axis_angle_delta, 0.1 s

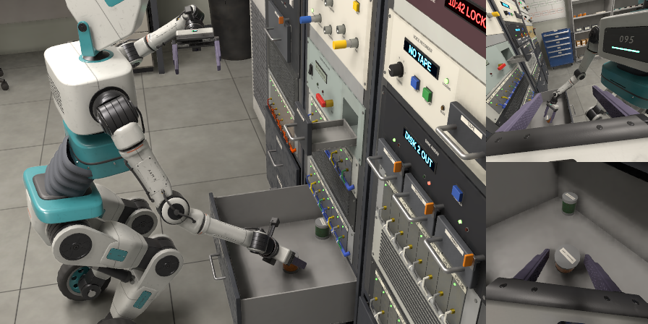R 541 -333 40, 62 27 -74, 41 -91 0, 88. L 410 61 633, -33 -86 -38, -93 37 -2, 128. Camera -289 -1766 1471, 36 77 -53, 90 -44 -4

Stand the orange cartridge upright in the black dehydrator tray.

right position: 0.0 0.0 0.0; rotation: -0.17 0.89 -0.42 0.1; gripper: 4.8
left position: 0.0 0.0 0.0
